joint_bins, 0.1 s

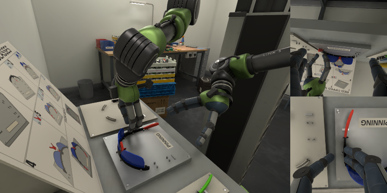R joints -23 1 77 -32 -100 -63, 395 -138 37, -8 4 -100, 9 100 3, 19, tips 0 -17 145, 12 20 150, -12 18 149. L joints -89 -12 75 -52 -98 15, 277 -22 51, 77 -28 -57, 29 95 -6, 126, tips 0 75 145, 12 -74 147, -12 -74 147. Torso joints 792. Base. Camera 613 185 313, -59 -69 -43, -77 63 4

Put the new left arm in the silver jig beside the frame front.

128 128 128 128 128 128 39 128 128 128 128 125 126 128 128 127 128 128 128 128 128 128 255 128 128 128 128 128 128 128 128 128 128 128 128 128
